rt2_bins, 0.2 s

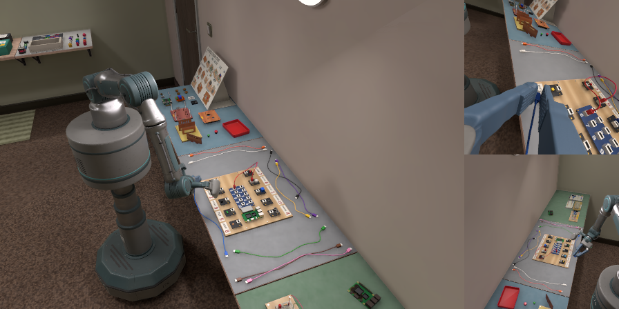R 171 -446 86, 70 48 -53, 62 -78 11, 9. Base. Camera -499 -1428 1063, 54 60 -58, 73 -68 -3

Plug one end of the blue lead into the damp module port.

0 134 119 145 122 152 115 235 128 128 128
